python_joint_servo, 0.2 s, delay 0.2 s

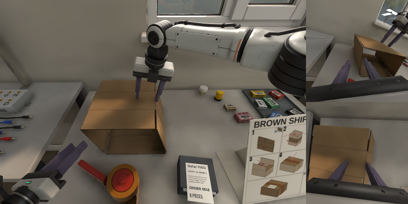R joints 99 5 -102 58 103 -73 -127, 590 23 198, 14 17 -98, 0 -98 -17, 69. L joints 37 84 -100 134 -64 -54 -31, 407 266 125, 93 -24 -26, -11 -89 43, 52. Torso joints 381. Base. Head 0 43. Camera 151 0 575, 73 0 -68, 0 -100 0
right.servo_j([1.724, 0.081, -1.775, 1.020, 1.798, -1.268, -2.215])
right.gripper.move(0.069)
left.servo_j([0.643, 1.461, -1.753, 2.343, -1.109, -0.937, -0.534])
left.gripper.move(0.052)
torso.move(0.381)
base.move(0.000, 0.000, 0.000)
head.move(-0.001, 0.749)

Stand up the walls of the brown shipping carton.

right.servo_j([1.641, -0.087, -1.774, 0.839, 1.768, -1.239, -2.221])
right.gripper.move(0.070)
left.servo_j([0.546, 1.054, -1.831, 2.271, -1.204, -1.498, -1.105])
left.gripper.move(0.060)
